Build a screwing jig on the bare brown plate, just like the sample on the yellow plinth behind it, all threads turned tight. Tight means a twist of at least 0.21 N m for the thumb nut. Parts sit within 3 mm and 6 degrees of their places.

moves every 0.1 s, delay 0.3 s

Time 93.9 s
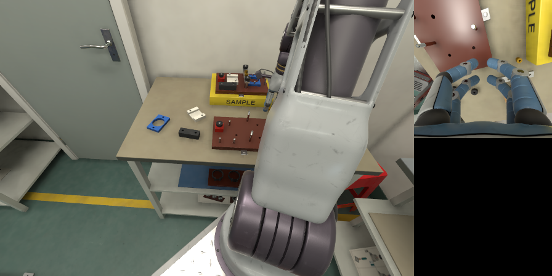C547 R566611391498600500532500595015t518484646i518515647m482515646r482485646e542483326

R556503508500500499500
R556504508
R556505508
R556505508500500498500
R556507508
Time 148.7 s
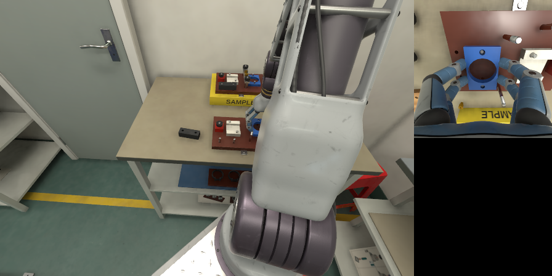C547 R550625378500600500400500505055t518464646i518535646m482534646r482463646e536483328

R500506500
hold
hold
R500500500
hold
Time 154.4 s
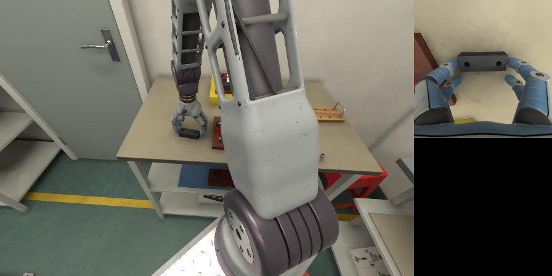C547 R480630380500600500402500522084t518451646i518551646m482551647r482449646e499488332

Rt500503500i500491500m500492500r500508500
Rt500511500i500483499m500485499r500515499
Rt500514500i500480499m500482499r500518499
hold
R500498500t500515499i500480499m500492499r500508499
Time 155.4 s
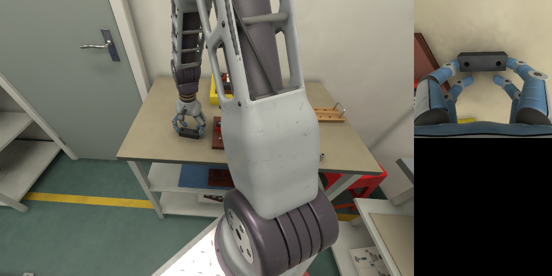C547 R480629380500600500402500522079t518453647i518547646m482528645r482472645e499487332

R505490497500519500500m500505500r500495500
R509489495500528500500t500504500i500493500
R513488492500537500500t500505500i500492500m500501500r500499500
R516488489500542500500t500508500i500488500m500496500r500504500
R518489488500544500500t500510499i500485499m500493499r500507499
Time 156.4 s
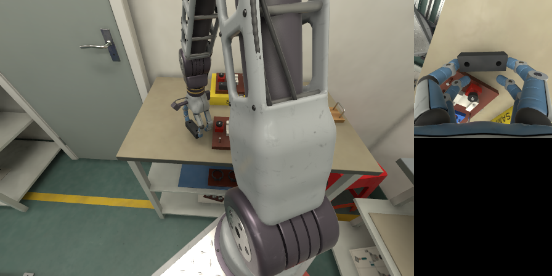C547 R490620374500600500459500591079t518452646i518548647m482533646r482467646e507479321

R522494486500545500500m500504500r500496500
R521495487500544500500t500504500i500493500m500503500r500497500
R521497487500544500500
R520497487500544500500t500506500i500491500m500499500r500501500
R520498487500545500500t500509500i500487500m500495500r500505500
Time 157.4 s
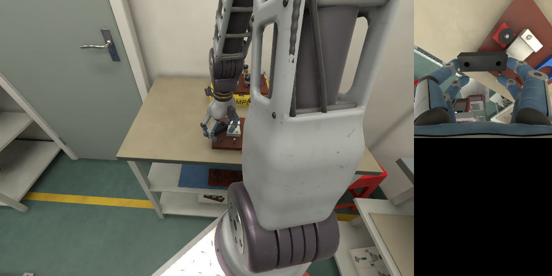C547 R510615360500600501590499543079t518452646i518548647m482535646r482466646e517473309

R505503497500518500500t500505500i500492500
R504503498500511500500i500493500m500503500r500497500
R502503499500505500500t500504500m500502500r500498500
R501502499t500506500i500491500m500499500r500501500
Rt500508500i500488500m500496500r500504500
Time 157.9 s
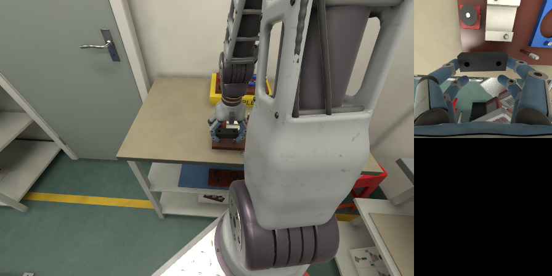C547 R515617358500600500600500496080t518452646i518548647m482538647r482462647e519473309

Rt500509500i500486499m500494499r500506499
Ri500487499m500496499r500504499
R500500500t500507500i500489500m500500499r500500499
Rt500506500i500491500m500503501r500497501
Rt500505500i500492500m500504501r500496501
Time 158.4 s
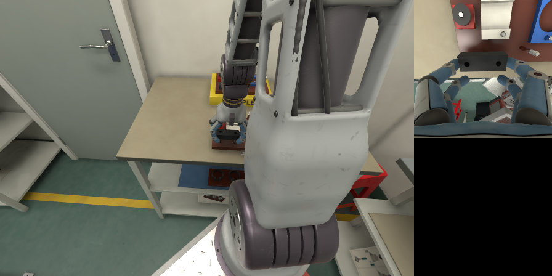C547 R515618357500600500600500493079t518452647i518548647m482535646r482465646e519473309

Ri500492500m500504501r500496501
Rt500504500i500493500m500503500r500497500
hold
Rt500507500i500490500m500499500r500501500
R500500500t500510500i500486499m500494499r500506499
R500502500500501500500t500511500i500484499m500492499r500508499
R501505500t500509499i500486499m500495499r500505499
R501507500t500507500i500489500m500501500r500499500
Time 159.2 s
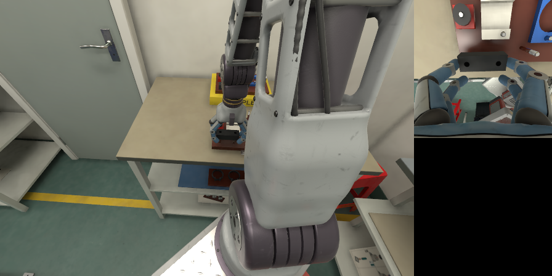C547 R515618357500600500600500494080t518452646i518548647m482539647r482462647e519473309

R500506500t500506500i500490500m500504501r500496501
R500506500i500492500m500505501r500495501
R500506500t500505500m500505501r500495501
R500506500i500493500
R500506500
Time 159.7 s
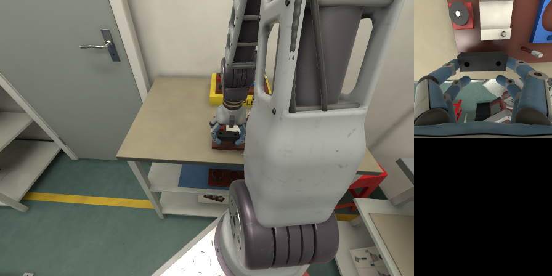C547 R516620357500600500600500493079t518452646i518548647m482535646r482465646e519474312

R500506500t500506500i500491499m500499499r500501499
R500506500t500509500i500487499m500495499r500505499
R500506500i500486499m500494499r500506499
R500506500i500488500m500497500r500503500
R500505500t500507500i500490500m500501500r500499500
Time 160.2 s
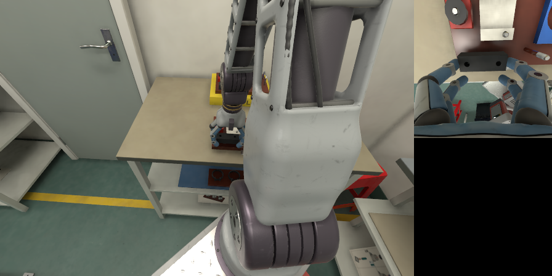C547 R516623357500600500600500493080t518452646i518548646m482538646r482462646e519475316

R500503500t500506500i500491500m500504500r500496500
Rt500505500i500492500m500504500r500496500
Ri500493500m500504500r500496500
Rt500504500
Rt500506500i500491500m500500501r500500501
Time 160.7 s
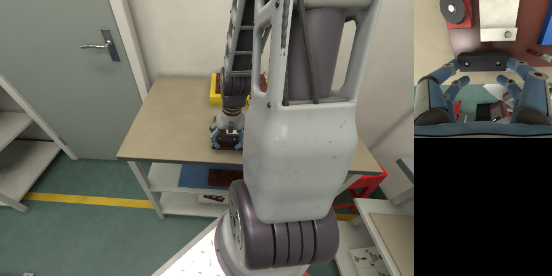C547 R516626357500600500600500493079t518452646i518548646m482536646r482464646e518477318

R500501501t500503500i500496500m500499500r500501500
Rt500501500i500499500
R500501500t500499500i500501500m500500499r500500499
Rm500501500r500499500
Rt500499500i500501500m500502500r500498500
Rt500498500i500501500m500503500r500497500
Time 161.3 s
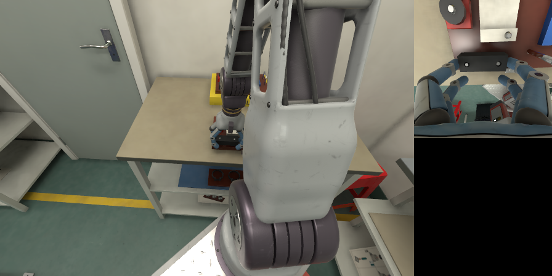C547 R516626357500600500600500493081t518452646i518549646m482538646r482462646e518477318

R500499500t500495500i500505500m500506500r500494500
R500497500t500494500i500506500m500511500r500489500
R500495500t500497500m500511500r500488500
R500493500t500501500i500501500m500508500r500492500
R500494500i500499500
Ri500498500
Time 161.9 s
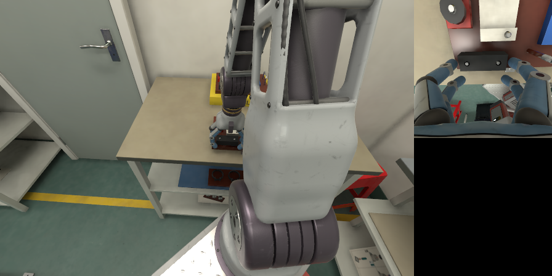C547 R516625357500600500600500493094t518445647i518555646m482548646r482452646e519476317

R500499500i500498500
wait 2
R500499500t500502500i500498500m500497500r500503500
R500496500t500505500i500494500m500494500r500506500
R500492500t500509500i500491500m500490500r500510500
R500489500t500510500i500489500m500489500r500511500
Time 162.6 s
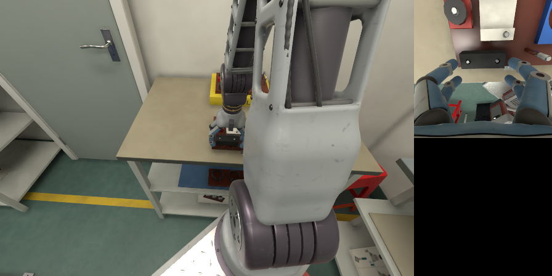C547 R516623357500600500600500493089t518448646i518553646m482551646r482449646e519475315

R503488500t500508500i500489500m500488500r500512500
R507488499t500506500i500488500m500489500r500512500
R517488497t500505500i500488500m500488500r500512500
R528489494t500507500i500488500m500488500r500512500
R543490492t500509500i500488500m500489500r500511500
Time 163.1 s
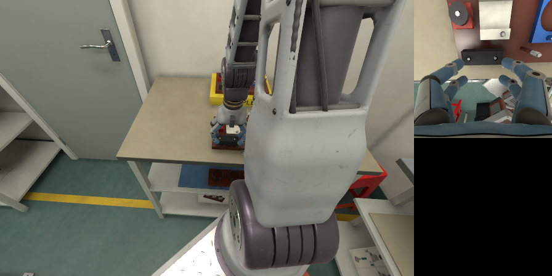C547 R517618357500600500600500493062t518460647i518538646m482536646r482464646e520473310

R553493489t500510500i500488500m500490500r500509500
R559496487t500511500i500495500m500496500r500504500
R560499486t500511500i500496500m500496500r500503500
R559501484t500503499i500495499m500495499r500505499
R559502483t500501500i500499500m500499500r500500501
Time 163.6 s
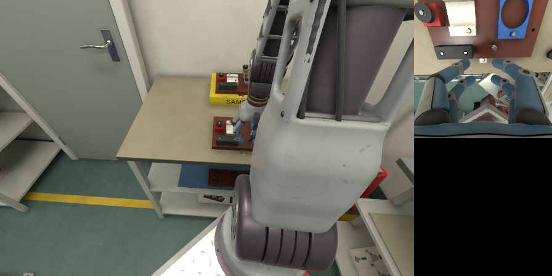C547 R538614353499600500600501493033t518473647i518522646m482521646r482479646e528471303

R558504482t500502500i500499500r500500501
R558505482t500504499i500496499m500497499r500503499
R558507481t500500501i500500501m500500501r500501500
R556509480t500501500i500499500m500499500r500502499
R548511482t500504499i500495498m500495498r500506498
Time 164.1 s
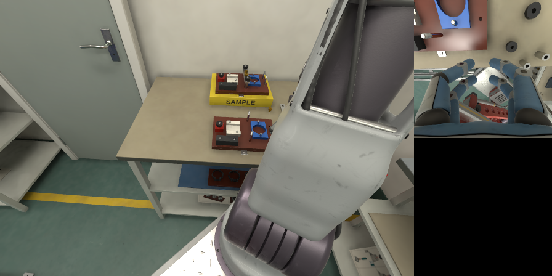C547 R567615344499600500600501493023t518480646i518519646m482519646r482481647e540472302

R538511486t500501500i500501500m500501500r500499500
R526510491
R516509494
R508507497
R504505499500500499500
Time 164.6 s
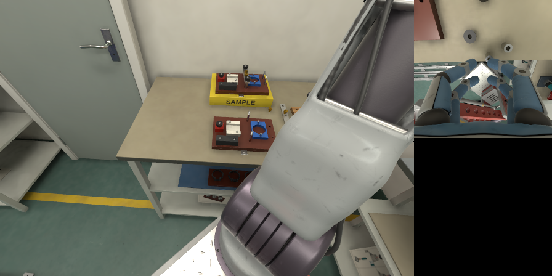C547 R588620336499600500600501493020t518481646i518518646m482518646r482483646e554476303

hold
R500501500
hold
hold
hold
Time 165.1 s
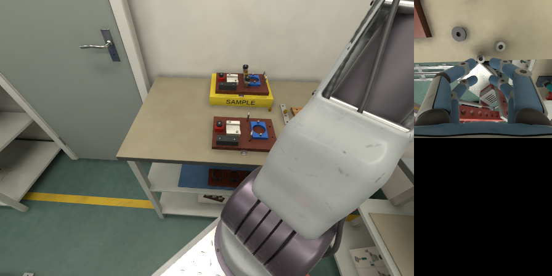C547 R591622335500600500600500493022t518481647i518519646m482519646r482481646e556477304

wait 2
R499503500
R498507499
R497512499
R498513499
R498513500
R499510500
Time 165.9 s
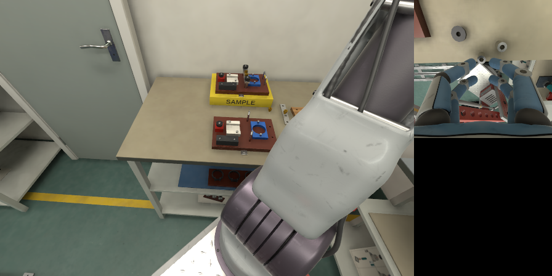C547 R590624335500600500600500493022t518481647i518519646m482519646r482481646e557478305

R500508500
hold
R500502500
hold
hold
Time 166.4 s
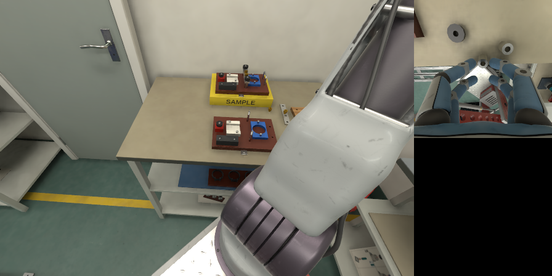C547 R590629335500600500600500493022t518481647i518519646m482519646r482481646e560480308

hold
Rt500502500i500499500m500499500r500501500
Rt500505500i500496500m500496500r500504500
hold
Rt500505500i500496500m500496500r500504500
Rt500500499i500501500m500496500r500504500
Rt500499500m500496501r500504501
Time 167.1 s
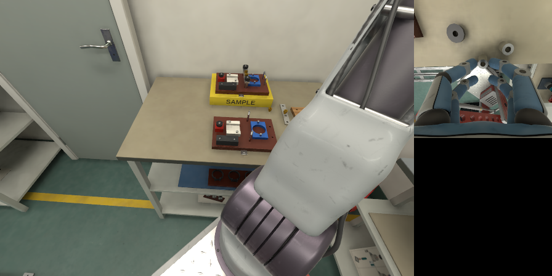C547 R589629335500600500600500493016t518484647i518517646m482516646r482484646e561480309

Rt500501499i500498499m500501500r500499500
Rt500506499i500493498m500496498r500504498
Rt500509497i500488496m500492496r500508496
hold
hold
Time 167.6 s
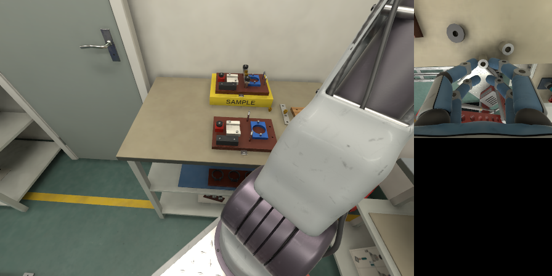C547 R589629335500600500600500493015t518485646i518516646m482513646r482487646e561480309

R500499500
R500497500
R500495500
R500494500
R498492501
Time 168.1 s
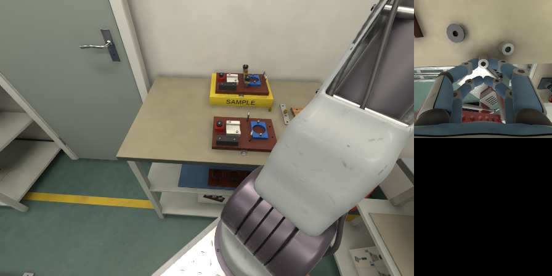C547 R589629335500600500600500493013t518486646i518515646m482507644r482493644e560480308

R495489503
R487485506
R479483510
R468480515
R460478519
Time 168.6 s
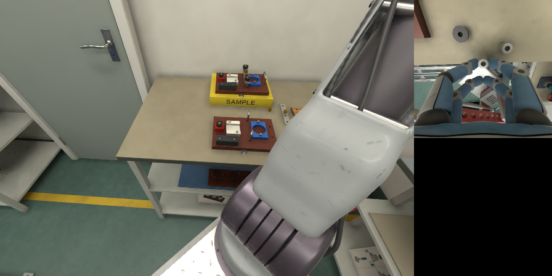C547 R587624336500600500600500493013t518486646i518515646m482507644r482493644e556477306

R455478521
R454480521
R453482521
R453484522
R452486523
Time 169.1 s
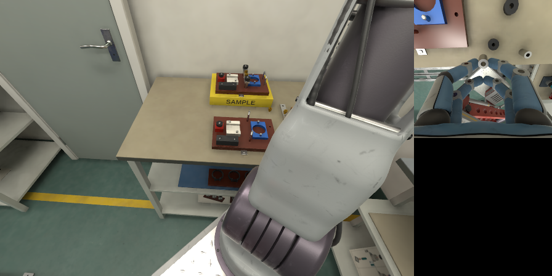C547 R568614345501600500600499493013t518486646i518515646m482507644r482493644e540472301

R453488522
R458492519
R467496516
R477501512
R485503507
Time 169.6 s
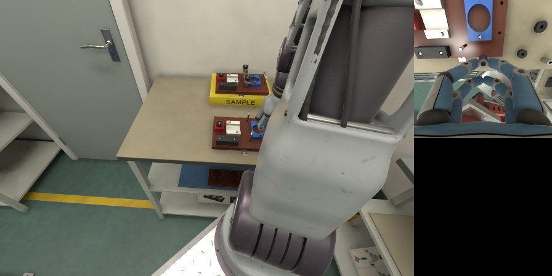C547 R545607356501600500600499493013t518486646i518515646m482507644r482493644e529470299

R493504503500499501500
R497503501
hold
R500501500
hold
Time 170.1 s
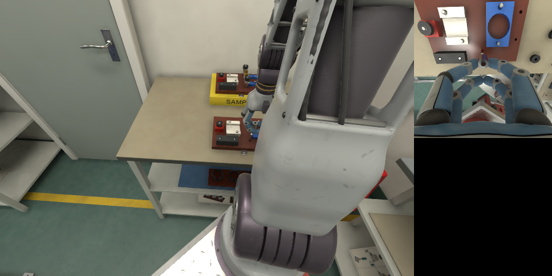C547 R538608359501600500600499494013t518486646i518515646m482507644r482493644e527471302

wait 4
R499501500
R499503500
R499506500
R499506500
R499506500
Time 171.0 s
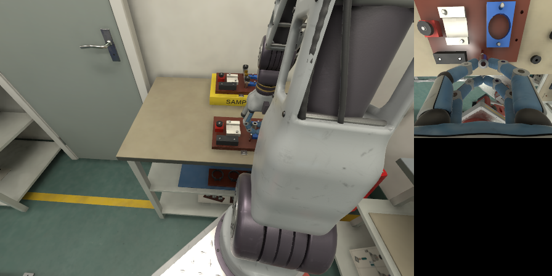C547 R538609359500600500600500494013t518486646i518515646m482507644r482493644e528471303

R500506500
R500507500
R500506500
R500506500
R500506500
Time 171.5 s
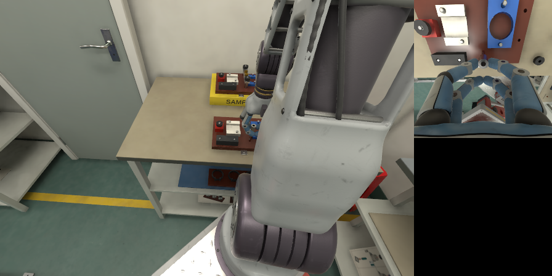C547 R538612359500600500600500494013t518486646i518515646m482507644r482493644e528472306

R500506500
R500506500
R500506500
R500506500
R500506500
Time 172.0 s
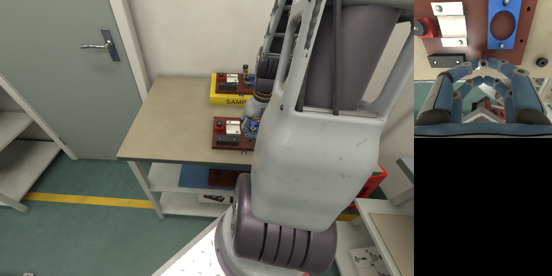C547 R538615359500600500600500494013t518486646i518515646m482507644r482493644e529473309

R500506500
R500506499
R500506499
R500506500
R500506501
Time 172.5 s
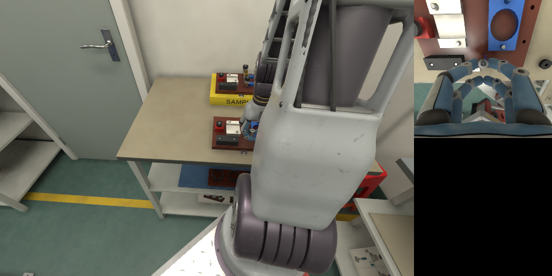C547 R538618359500600500600500494013t518486646i518515646m482507644r482493644e529474312

R500506500
R500506500
R500506500
R500506500
R500506500
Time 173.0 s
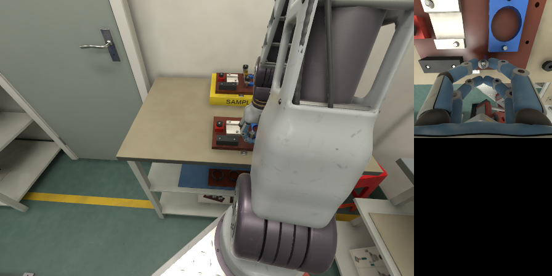C547 R538621359500600500600500494013t518486646i518515646m482507644r482493644e530475315

R500506500
R500506500
hold
hold
hold
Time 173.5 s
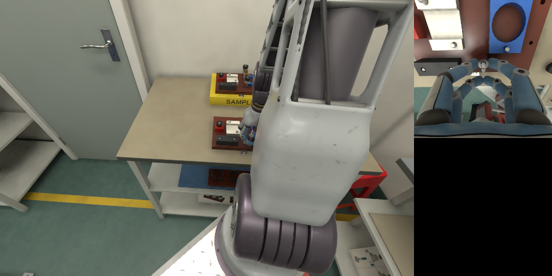C547 R538624359500600500600500494013t518486646i518515646m482507644r482493644e530477318

R500501500t500506498i500491497
Rt500503499i500496499m500499500r500501500
R500501500t500499500i500501500m500501500r500499500
hold
Rt500499500i500501500m500501500r500499500
Rt500499500i500501500m500501500r500499500
R500498500t500498500i500502500m500502500r500498500
R500494500t500497500i500503500m500504500r500496500
R500488500m500506501r500494501
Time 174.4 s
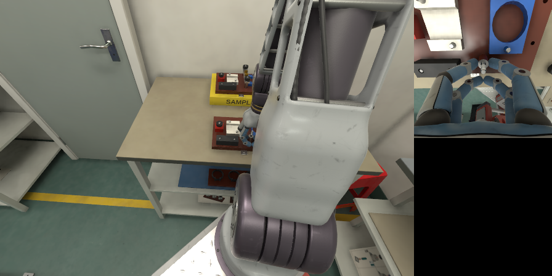C547 R538625359500600500600500494017t518484646i518517646m482508644r482492644e530477318

R500483501t500498500i500501500m500507502r500493502
R500475500m500507502r500493502
R503471499
R520474494m500503501r500496501
R539482489m500502501
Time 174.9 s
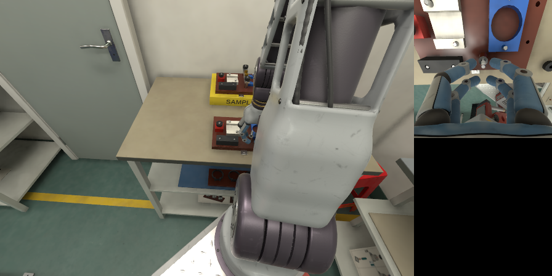C547 R538618359500600500600500494023t518481646i518520646m482516645r482484645e529474312

R552491485
R554498484
R556504484
R556507484
R556509484
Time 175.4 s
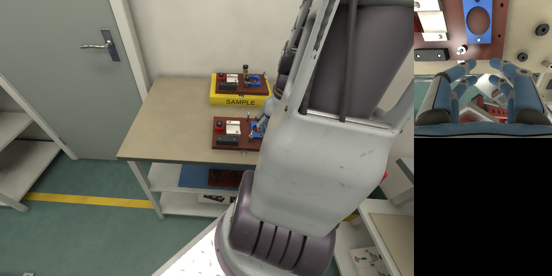C547 R556610354499600500600501494023t518481646i518520646m482519647r482481646e534471302

R556510484
R556511484
R554513484
R546514486
R537514490
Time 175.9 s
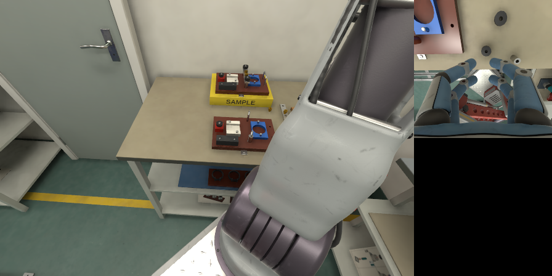C547 R583614346499600500600501494023t518481646i518520646m482519647r482481646e548474304

R524513493
R515511496
R507507498
R503504499
hold
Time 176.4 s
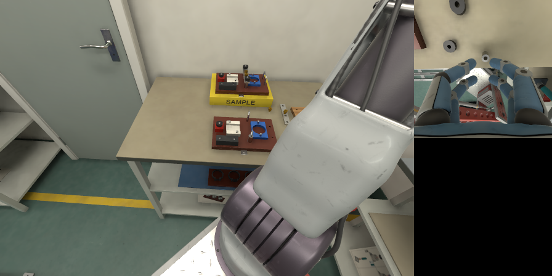C547 R599621341499600500600501494023t518481646i518520646m482519647r482481646e560479306

R500501500
hold
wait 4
R500505500
R499510499
R499515499
